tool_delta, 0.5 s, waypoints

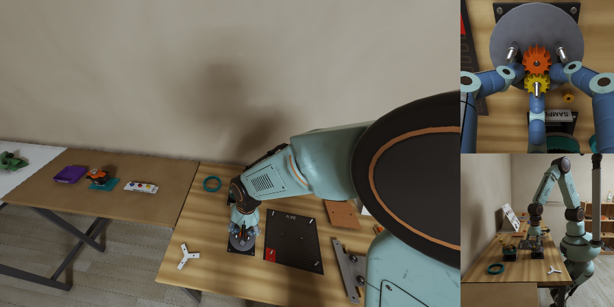R 47 602 260, 0 100 0, -78 0 62, 28, tips 0 -23 146, 19 11 146, -19 11 146. Base. Camera 669, 0 68 74, 100 0 0

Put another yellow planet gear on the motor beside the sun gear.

R500500500500500500505t500498500i502501500m498501500
